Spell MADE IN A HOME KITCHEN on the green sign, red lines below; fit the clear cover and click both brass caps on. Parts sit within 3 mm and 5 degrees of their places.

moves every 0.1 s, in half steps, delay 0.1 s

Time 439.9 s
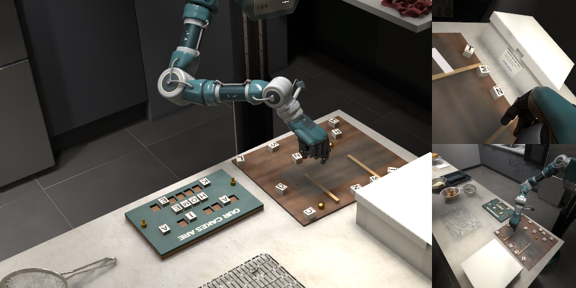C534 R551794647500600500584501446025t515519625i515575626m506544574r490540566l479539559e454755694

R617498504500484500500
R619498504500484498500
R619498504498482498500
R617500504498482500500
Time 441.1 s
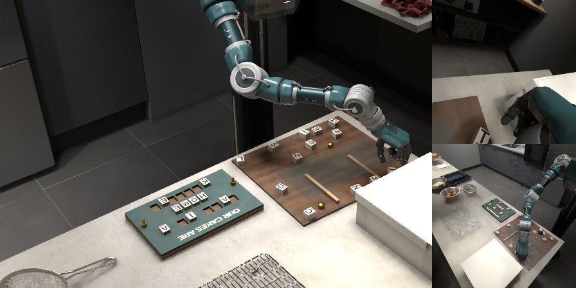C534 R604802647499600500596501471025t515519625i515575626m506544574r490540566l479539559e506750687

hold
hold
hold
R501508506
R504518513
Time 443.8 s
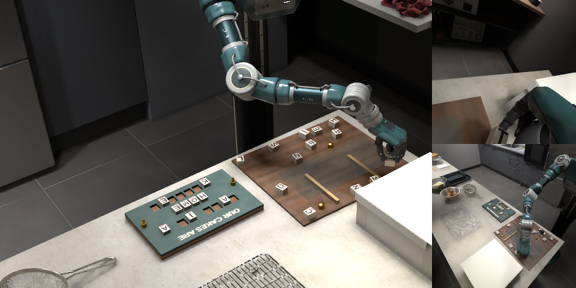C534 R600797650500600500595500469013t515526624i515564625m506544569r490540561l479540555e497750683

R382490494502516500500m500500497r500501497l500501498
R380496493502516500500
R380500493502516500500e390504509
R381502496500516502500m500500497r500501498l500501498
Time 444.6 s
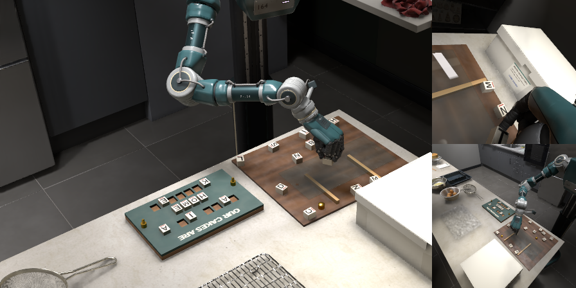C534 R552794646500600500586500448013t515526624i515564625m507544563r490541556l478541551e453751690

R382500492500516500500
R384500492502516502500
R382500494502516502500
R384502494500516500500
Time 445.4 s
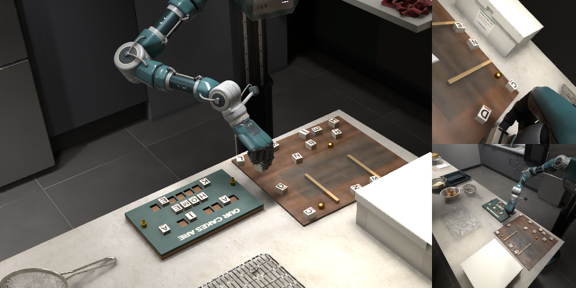C534 R503794643500600500572500430013t515526624i515564625m507545563r490542556l478541551e417733707

R382500492502516502500
R384500494502516502500
R384502494500516500500
R384504494500516500500
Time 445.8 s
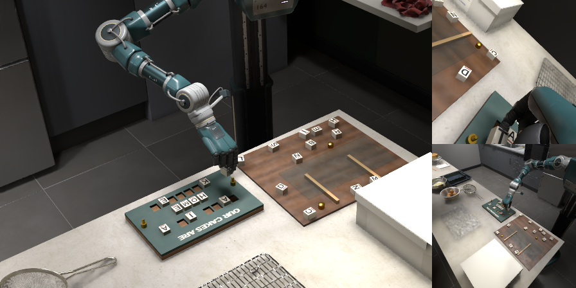C534 R479794641500600500563500423013t515526624i515564625m507545563r490542556l478541551e406717714

R394514493500516500500
R410526496500514500500
R444534498
R474534500500504502500
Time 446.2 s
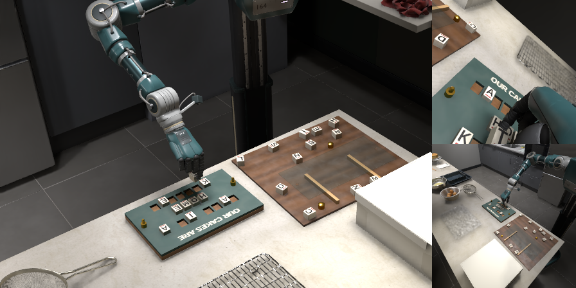C534 R458798639500600500555500417013t515526624i515564625m507545563r490542556l478541551e403708717

R495522503
hold
hold
hold
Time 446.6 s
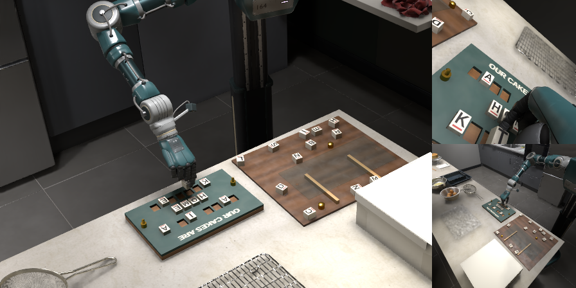C534 R456802639500600500554500416013t515526624i515564625m507545563r490542556l478541551e404710717

R502498502
hold
R504504501
R506508501
R506512501
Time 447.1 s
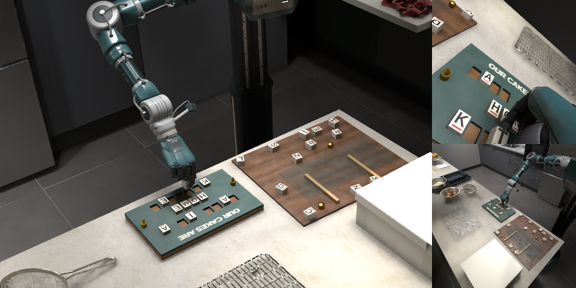C534 R456803639500600500554500416013t515526624i515564625m507545563r490542556l478541551e404711716

R504514501
R504516503
R502514502
R503514505
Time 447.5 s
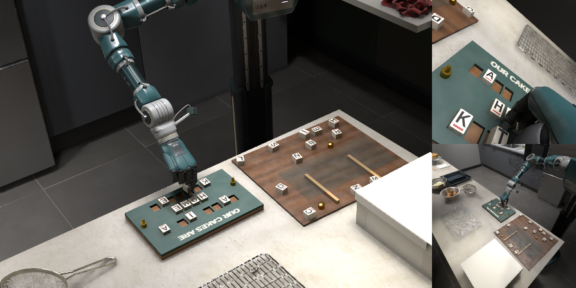C534 R457805638500600500554500416013t515526624i515564625m507545563r490542556l478541551e405713716

R503514505
R501512504
R502510502
R502506502
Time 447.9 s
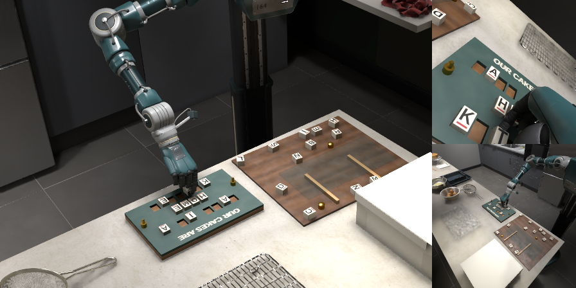C534 R457809638500600500554500416013t515526624i515564625m507545563r490542556l478541551e405716716

hold
hold
R501500504t501511498i502491498r500501500
Rt500504499i500497499
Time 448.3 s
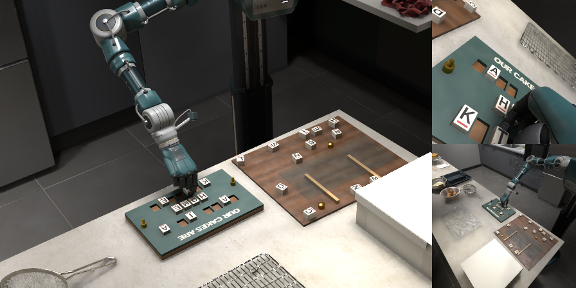C534 R457809638500600500554500416013t515526624i515564625m507545563r490542556l478541551e405716716

R501498504t500499500i500501500r500499500
Rt500498500r500499500
R504496503t500498500i500501500
Rt500497500i500502500
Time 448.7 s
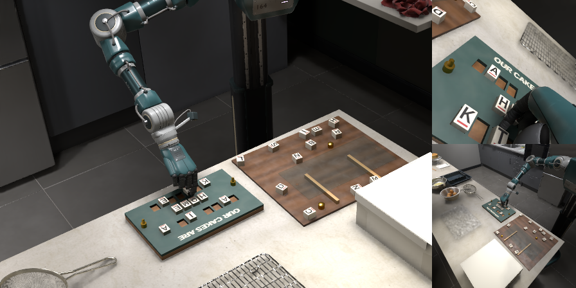C534 R457809638500600500554500416016t515524625i515566626m507545563r490541556l478541551e405716716

R504494503t500495500i500507500m500499502r500500501l500499501
R501492504t500495500i500508500m500499505r500499502l501498503
R503484505t500497500m500498507r500499506l501498505
R505472507500498500500m500499507r500499504l500499503
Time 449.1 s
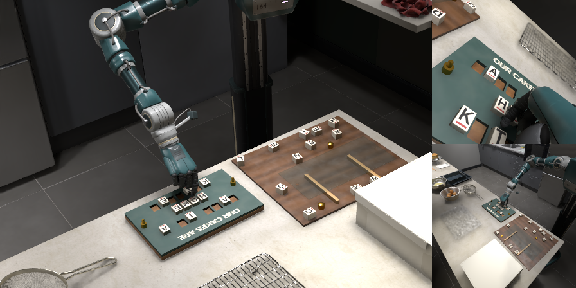C534 R457807638500600500554500416024t515519625i515574626m507544567r490540559l479539554e405715716

R514446512500490500500m500500506l500500502
R527428522500480500500r500501504l500500502
R549440537500464500500m500501502r500500504
R566466550500450500500r500501503
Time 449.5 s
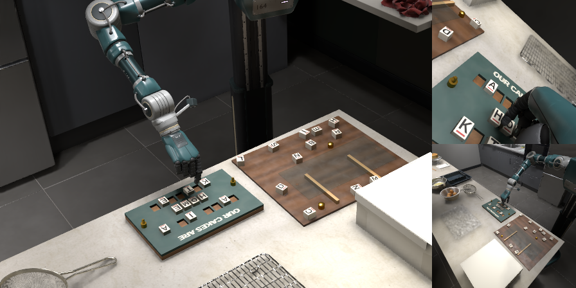C534 R460797641500600500562500422025t515519625i515574626m507543573r490540563l478539557e403708717

R577486553500442500500r500500502l501500502
R577496553500440500500m500500501
R577498553500440500500
R577498555500440500500l500500501
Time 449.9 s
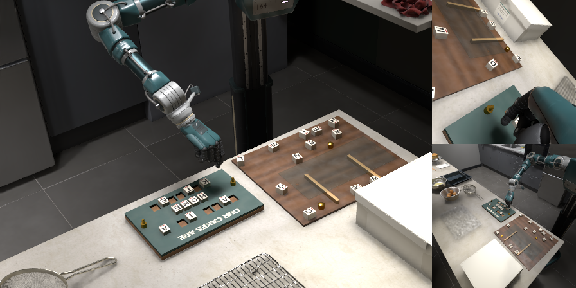C534 R477794652499600500590501457025t515519625i515574626m507544574r490541566l479539559e405712715

R577498555500440500500e519542480
R577498555500440500500
R575500553500440500500
R575500555500440500500
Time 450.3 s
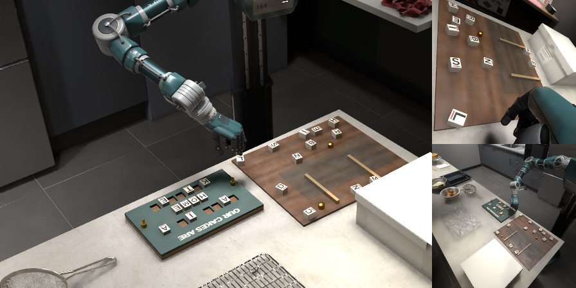C534 R492794663499600500600501498025t515519625i515574626m507544574r490540566l479539559e410722710

R575500555500440500500
R575498555500440500500
R575500555500440500500
R575498553500440500500
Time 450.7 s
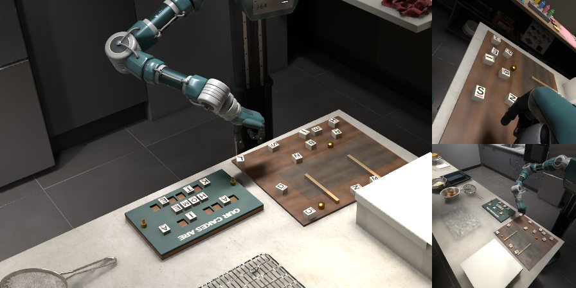C534 R508794673500600500592500540025t515519625i515574626m507544574r490540566l479539559e419733703

R573500553500440500500
R573500553500442500500
R575500555500442502500
R575498555500442502500
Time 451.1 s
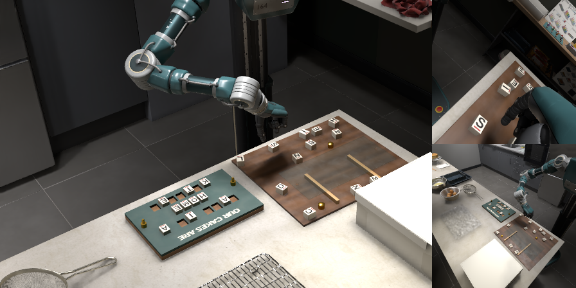C534 R523794684500600500567500574025t515519625i515574626m507544574r490540566l479539559e435743695

R575498555500440500500
R573500555500440500500
R573500555500440500500
R575500553500442502500
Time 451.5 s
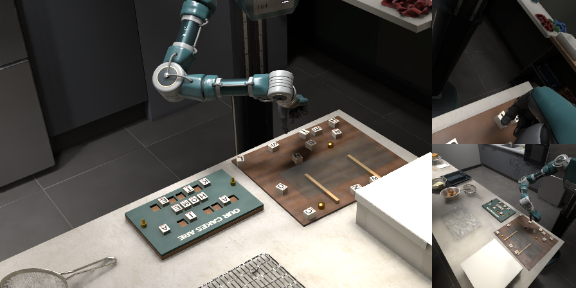C534 R538794694500600500531500595025t515519625i515574626m507544574r490540566l479539559e456749687

R575498553500442502500
R575498555500442500500
R573500555500440500500
R573500555500440500500e622480483
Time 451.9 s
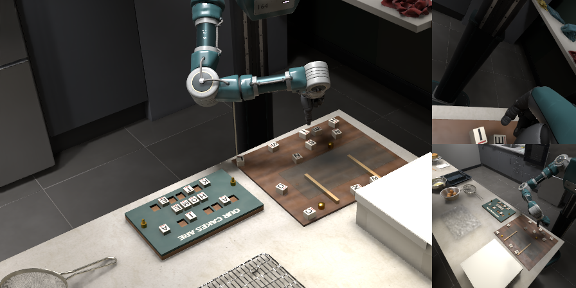C534 R553794705500600500489500599025t515519625i515574626m507544574r490540566l479539559e480751683

R575502555500440500500e627454475
R573506553498442500500e627450485
R570518548498446500500e618470510
R560528545500452500500e603490530
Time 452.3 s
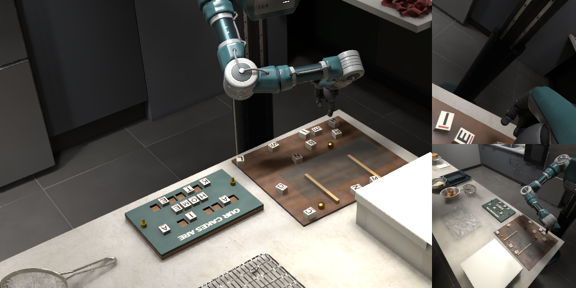C534 R568796715500600500450500587025t515519625i515574626m507544574r490540566l479539559e505743681

R544532532500466500500
R526530520500480500500
R509518509
R501506504
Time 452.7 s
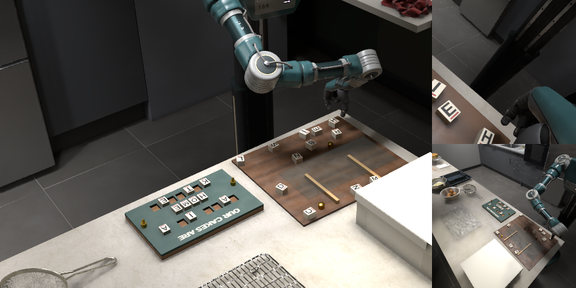C534 R575802720500600500436500577025t515519625i515574626m507544574r490540566l479539559e516744686

hold
R500500502500498500500
hold
hold
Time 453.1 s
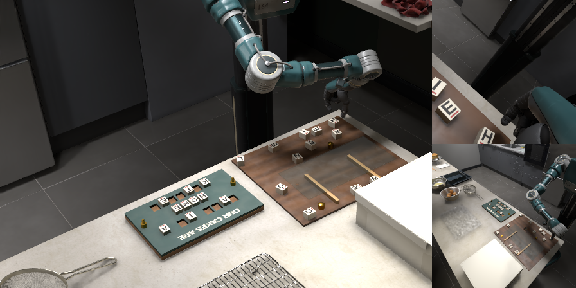C534 R575802720500600500435500576025t515519625i515574626m507544574r490540566l479539559e516744686

R496508499
R494516499
R492528501
R494532501
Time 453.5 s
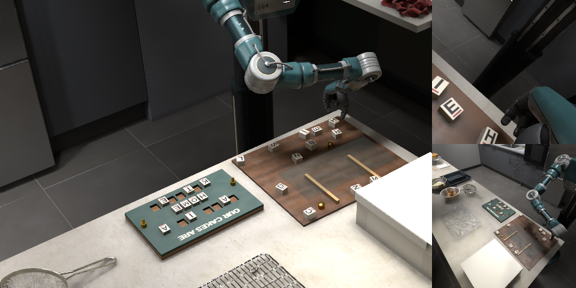C534 R574805719500600500435500576025t515519625i515574626m507544574r490540566l479539559e516745687

R496530501
R498520502
R500510502
R500504502
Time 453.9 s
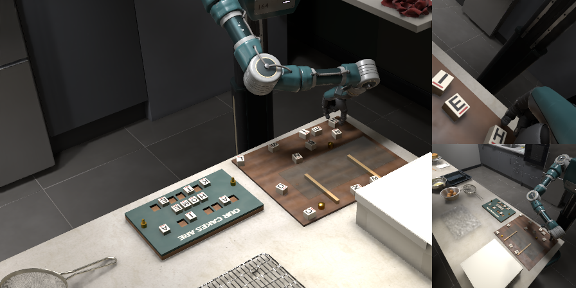C534 R573809719500600500435500576025t515519625i515574626m507544574r490540566l479539559e515746688

hold
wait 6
R498502502t500506500i500495500
hold
R499502504i500494500
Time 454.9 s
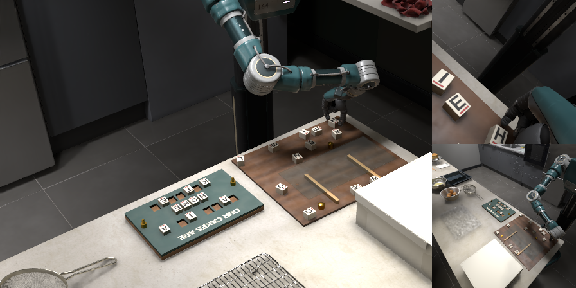C534 R573810719500600500435500576019t515523625i515571626m507544574r490540566l479539559e515747688

Rt500505500i500494500
Rt500504500i500494500
Rt500505500i500494500
R500496502t500503499i500496499
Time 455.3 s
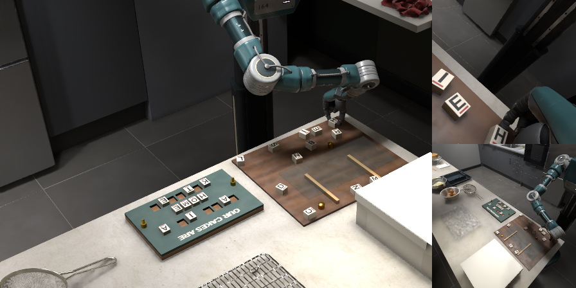C534 R573810719500600500435500576014t515526625i515566626m507544574r490540566l479539559e515747688

R500492500t500507498i501492498m500500498r500500498l500500499
R500480500t501512496i502488496m500500497r500500497l501500497
R496464499500502500500t501514496i502487496m500500497
R487440494500510500500i502487496m500500497r500500497l501501497
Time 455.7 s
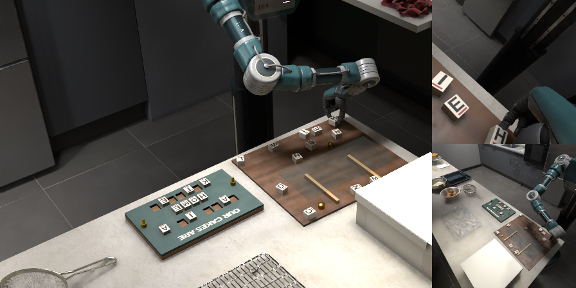C534 R573806719500600500436500576012t515527624i515565625m507544572r490540563l479539557e515746687

R472426484500520500500t501514497m500500497r500500497l501500498e458466454
R448442467500536500500m500500497l500500498e423462441
R428468454500550500500m500500497r500500497l500500498e388476448
R417488446500560500500e364496465
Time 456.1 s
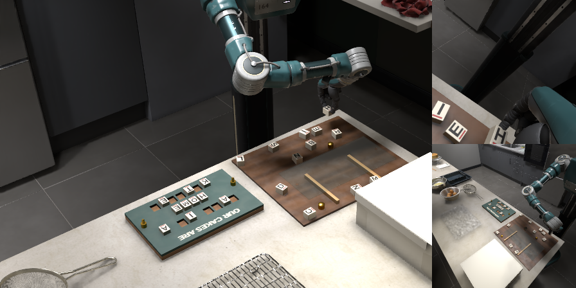C534 R564795713500600500455500589012t515527624i515565625m507544568r490540560l479540554e500740677

R417496446502562500500m500500497r500501497l500501498e359500480
R419500446502560500500e359506499
R421500447500560500500m500500497r500501498l500501498e361504513
R421500447500560500500
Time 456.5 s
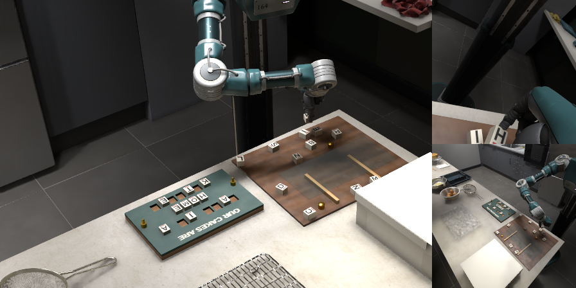C534 R546794701500600500496500600012t515527624i515565625m507544565r490541558l479541552e471741676

R421500447500560500500
R421500447500560500500m499501498r499501499l500501499
R421500447500560500500
R421500447500560500500
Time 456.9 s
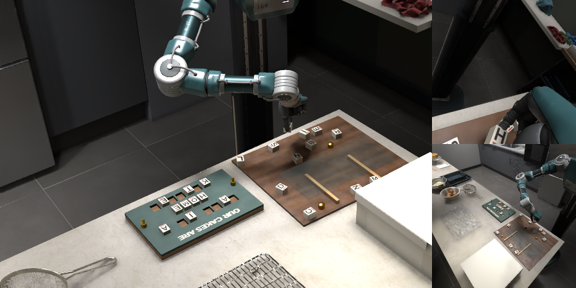C534 R530794690500600500538500592013t515527624i515565625m506545563r490542556l478542551e446737682

R421500447500560500500
R421500447500560500500
R421500445500560500500
R421500445500560500500
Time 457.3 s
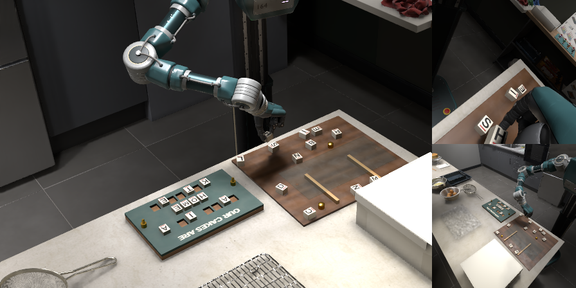C534 R513794678500600500573500568013t515527624i515565625m506545562r490542556l478542551e426729693

R421500447500560500500e431448547
R421500447500560500500
R421500447500560500500
R421500445498560500500
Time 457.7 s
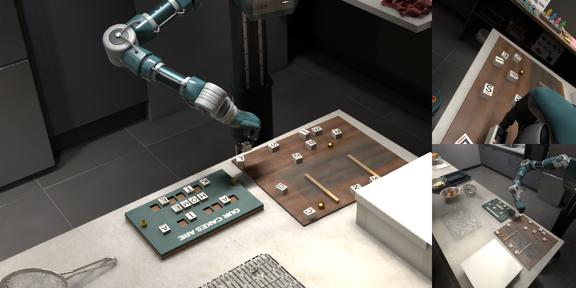C534 R496795667500600501595500531013t515527624i515565625m506545562r490542556l478542551e414719702

R421500447498560500500
R421498447500560500500
R419498446500560500500
R421498445500560500500
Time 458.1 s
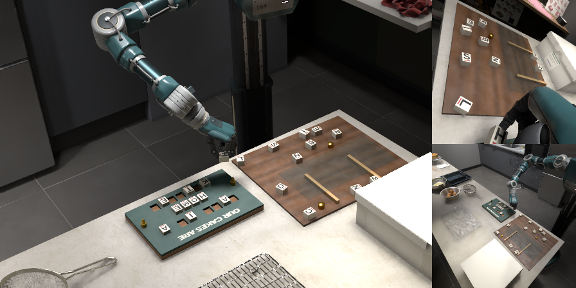C534 R479795655500600500599500489013t515527624i515565625m506545562r490542556l478542551e407711710

R421500445500560500500
R421500447500560500500
R421500447498560502500
R421500447498560502500
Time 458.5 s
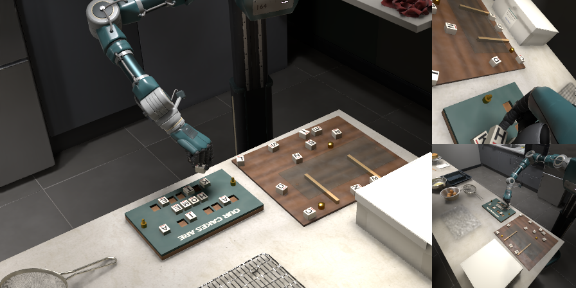C534 R462795644500600500586500449013t515527624i515565625m506545562r490542556l478542551e404705714

R423504447500558500500
R428514452500554500500
R439526459500548500500
R461532474500532502500
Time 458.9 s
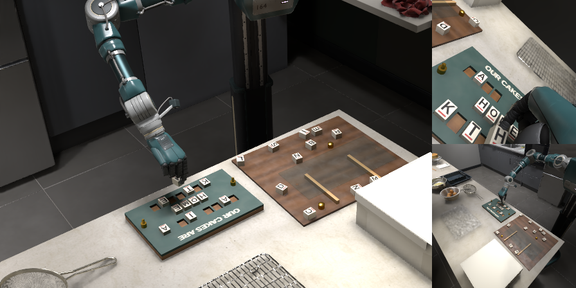C534 R449797634501600500563500423013t515527624i515565625m506545562r490542556l478542551e404704715

R484530488498516502500
R498520498
hold
hold
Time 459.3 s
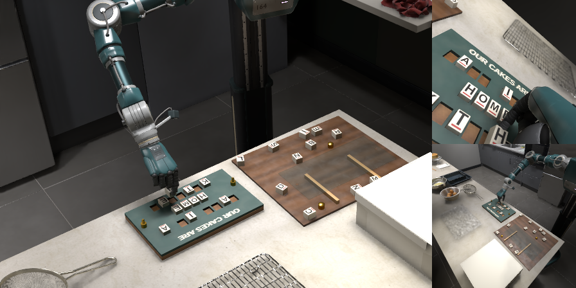C534 R444802631500600500554500416013t515527624i515565625m506545562r490542556l478542551e404707713

hold
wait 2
R507498505
R507496505
hold
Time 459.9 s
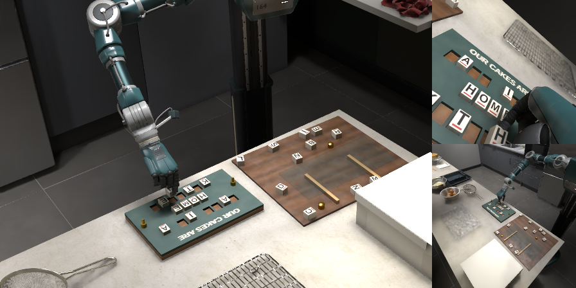C534 R445802631500600500555500416013t515527624i515565625m506545562r490542556l478542551e404707713

hold
hold
R502504500
R502508500500502500500
R502512500
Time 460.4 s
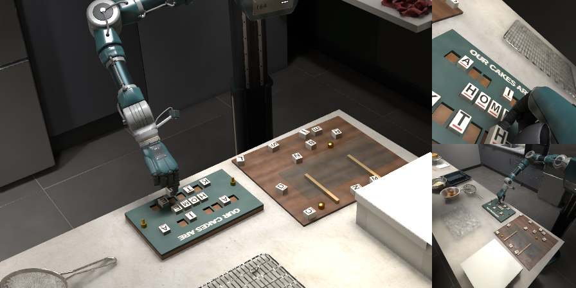C534 R445803631500600500555500416013t515527624i515565625m506545562r490542556l478542551e405708713

R504514503
R504514503
R504512503
R504512503
